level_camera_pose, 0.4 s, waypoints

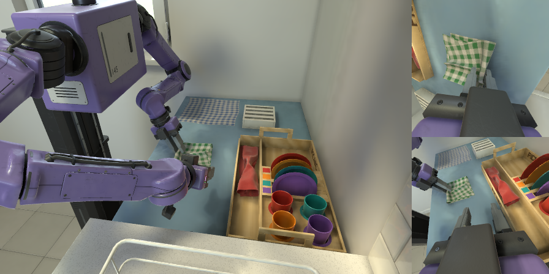R -23 448 540, 29 53 79, 94 0 -35, 48. L -112 555 789, 40 91 -7, -88 41 25, 20. Base. Camera 1405, -1 54 84, 100 2 0
R494612385529553579594500465048 L472639447540591493412541525020 B500500500

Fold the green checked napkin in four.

L476630447522597496405522521042
